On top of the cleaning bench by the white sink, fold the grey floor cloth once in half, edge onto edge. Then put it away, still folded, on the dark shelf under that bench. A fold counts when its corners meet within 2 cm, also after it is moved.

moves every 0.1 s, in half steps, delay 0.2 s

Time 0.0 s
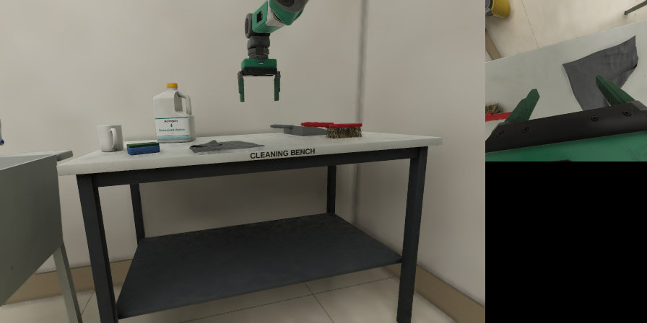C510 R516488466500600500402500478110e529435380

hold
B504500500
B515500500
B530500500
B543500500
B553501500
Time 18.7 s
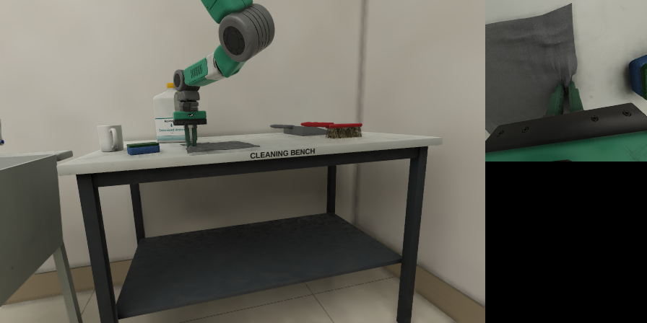C510 R454527472500600500407499463011e505453404

R500504500500500500497
hold
hold
hold
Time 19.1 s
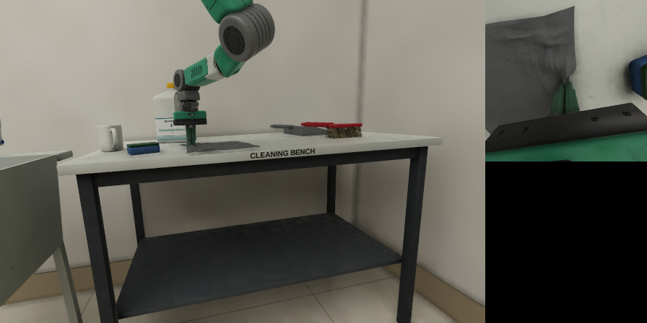C510 R454527472499600500407499463002e505453404

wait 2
R508490501500500502500
R516474503497500506500
R527456511497500510500
R535448515495500514500
R547448518492500517500
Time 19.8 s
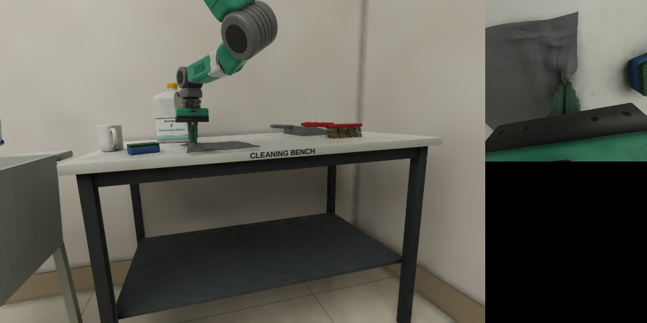C510 R457522473496600499407496464002e508452403

R552452521492500519500
R556458521492500519500
R552464521492500519500
R543472516495500516500
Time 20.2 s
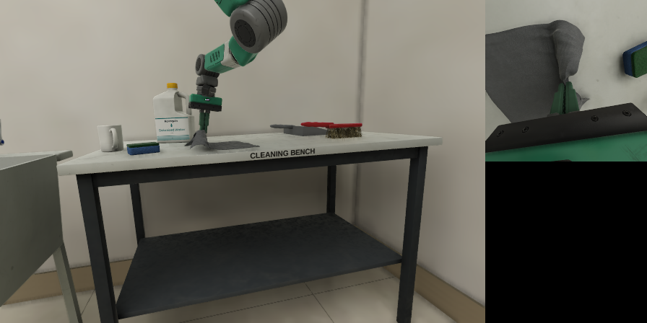C510 R466513477485599494408483464002e512448403

R531480511497500510500
R516490505497500506500
hold
hold
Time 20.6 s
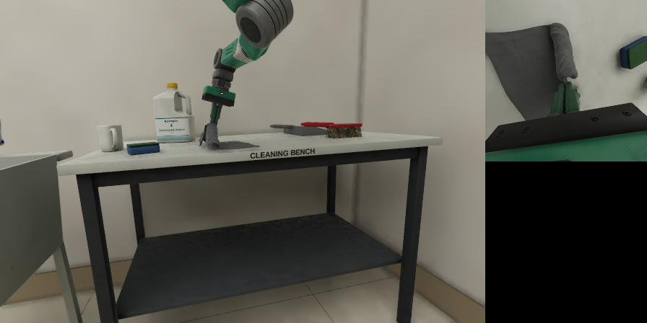C510 R474508479475596491410473465002e516446403

hold
hold
hold
hold
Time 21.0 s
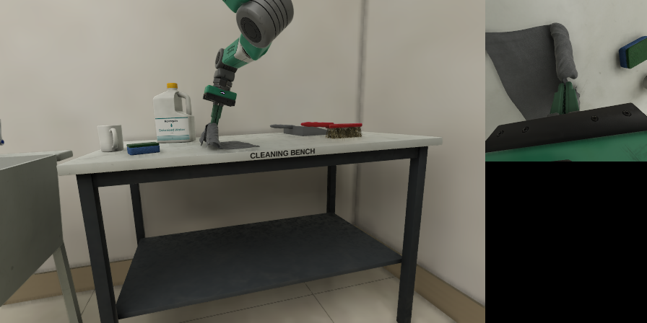C510 R474508480475596490410473465002e516445403

R514502503497500508500
R528504505494500518500
R541506508492502525500
R545506508489502531500
R549512511487502533500
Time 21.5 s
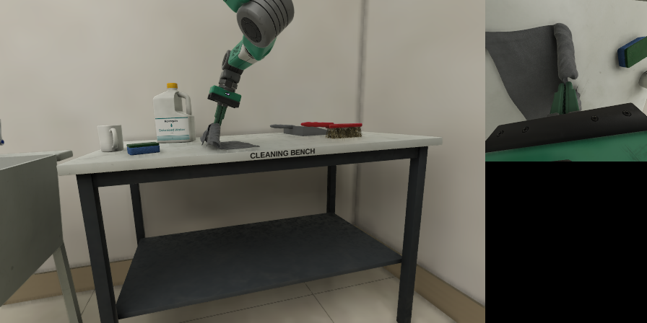C510 R478508480467594488413465466002e516445404

R551520513487502533500
R549530515487502531500
R547536514489500529500
R543544516490500525500
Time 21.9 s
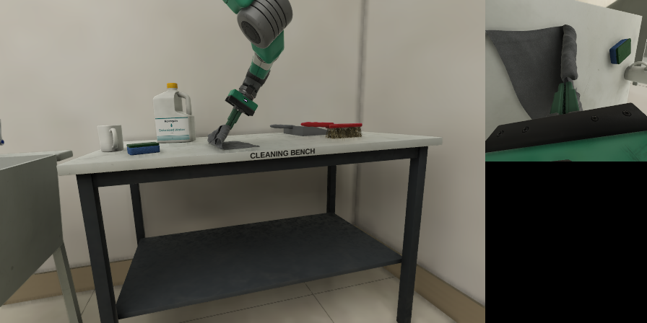C510 R488511483446582480423442471002e516444409

R539548516492500519500
R533542511495500514500
R526534506497500510518
R514520503
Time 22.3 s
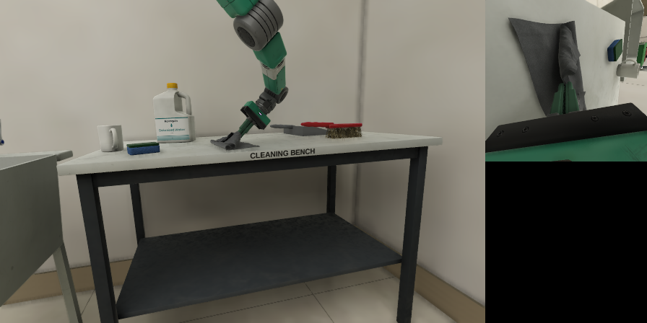C510 R496520486432569475435428475002e513441425

hold
hold
hold
hold
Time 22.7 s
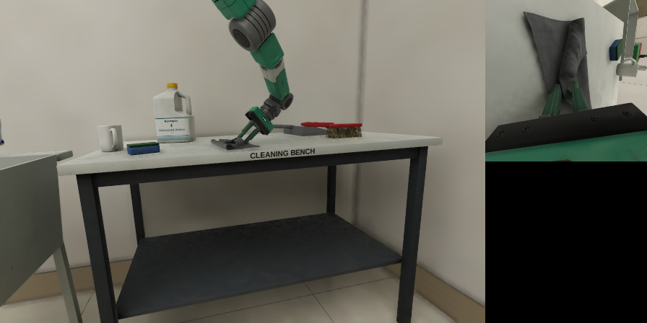C510 R499524487430567474438426476020e510440434

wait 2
R510484503
R520466506
R524452506504492496500
R516448503509480493503
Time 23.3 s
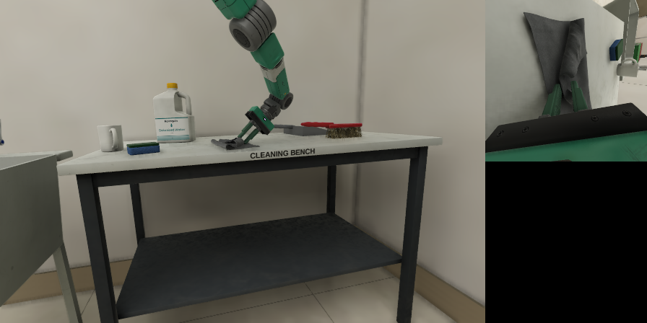C510 R500522487431567474437426476020e512439433

R504458498513474491500
R492472495515470489500e522490474
R485480493515468489500
R487480493515466489503
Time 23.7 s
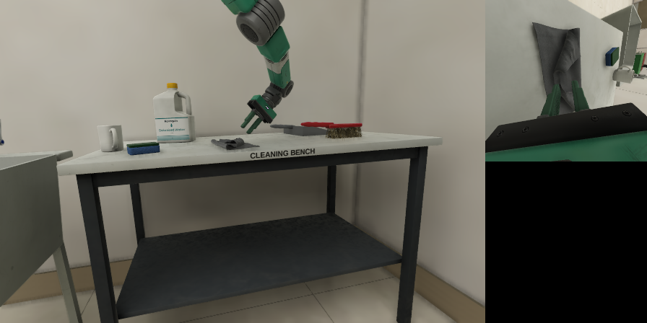C510 R502512487438573470438432462023e517437427

R487482493515466489500
R487482493517466488500
R486482495517468488500
R486484495515468489503
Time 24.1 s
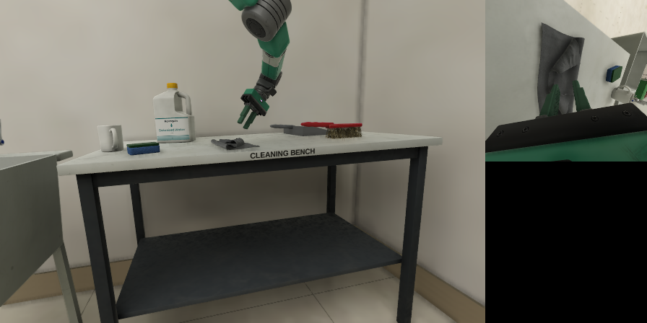C510 R500509486451580466443441443026e519436424

R486484495515468489500
R488486495515468489500
R486488495515468489500
R486490497517466488500e515486491
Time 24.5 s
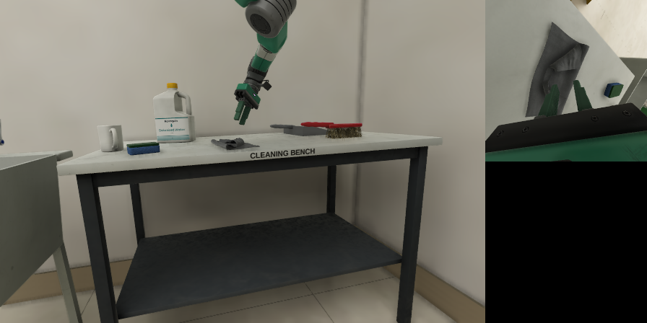C510 R497505485466588466454454424029e522435420

R486492497517468488500
R488492497515468489500
R486494499515468489500
R488498499517468488500
